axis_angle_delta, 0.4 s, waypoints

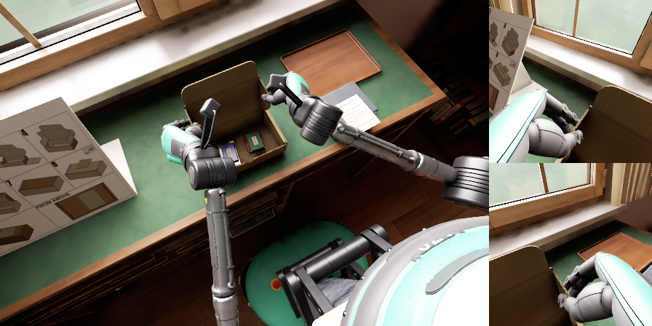R 509 -31 924, 52 40 -75, 62 -78 2, 0, tips 21 40 124, 22 59 127, 5 52 126, -10 42 56, -22 42 51. L 514 170 928, 53 -41 -74, -62 -78 -1, 1, tips 20 -41 124, 24 -61 128, 5 -52 123, -10 -43 56, -22 -42 51. Base. Camera 176 174 1476, 34 -12 -93, -45 -89 -5

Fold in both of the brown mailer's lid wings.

right position: -0.1 -0.2 0.0; rotation: 0.46 0.17 0.87 1.9; gripper: 0.6; thumb: 0.0 -0.4 0.0; index: 0.0 0.3 0.0; middle: 0.0 0.2 0.0; ring: 0.0 0.0 0.0; little: 0.0 0.0 0.0
left position: -0.2 0.1 0.0; rotation: -0.38 0.18 -0.91 2.0; gripper: 0.6; thumb: 0.0 0.3 0.0; index: -0.1 -0.4 0.1; middle: 0.0 -0.3 0.1; ring: 0.0 0.0 0.0; little: 0.1 0.1 0.1
base: 0.0 0.0 0.0
